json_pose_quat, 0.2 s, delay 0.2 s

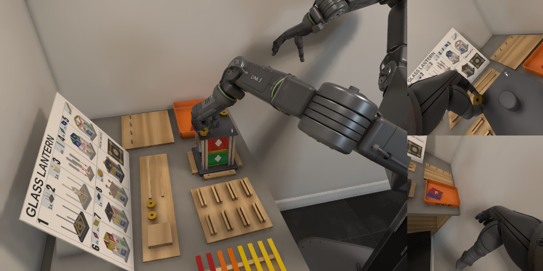R 400 -309 251, 0 0 -100, 95 -32 0, 81, tips 13 -10 103, 18 89 104, 3 90 105, -11 90 102, -24 88 86. L 608 50 170, 0 0 -100, -96 -28 0, 11, tips 13 -22 104, 13 -55 105, 6 -38 53, -8 -34 48, -18 -34 44. Base. Camera 450 692 695, 19 -75 -64, -97 -23 -1
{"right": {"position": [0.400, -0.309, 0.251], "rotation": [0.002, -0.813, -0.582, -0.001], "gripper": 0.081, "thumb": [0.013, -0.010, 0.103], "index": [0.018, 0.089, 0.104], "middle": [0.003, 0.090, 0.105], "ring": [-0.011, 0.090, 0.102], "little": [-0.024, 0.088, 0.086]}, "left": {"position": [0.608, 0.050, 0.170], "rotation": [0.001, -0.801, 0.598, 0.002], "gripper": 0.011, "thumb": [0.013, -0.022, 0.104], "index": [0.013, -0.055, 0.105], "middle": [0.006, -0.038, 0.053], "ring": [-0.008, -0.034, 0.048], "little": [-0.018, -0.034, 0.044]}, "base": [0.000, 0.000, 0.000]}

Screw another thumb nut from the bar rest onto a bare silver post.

{"left": {"position": [0.608, 0.050, 0.165], "rotation": [0.001, -0.802, 0.598, 0.002], "gripper": 0.000, "thumb": [0.014, -0.036, 0.101], "index": [0.015, -0.041, 0.101]}}
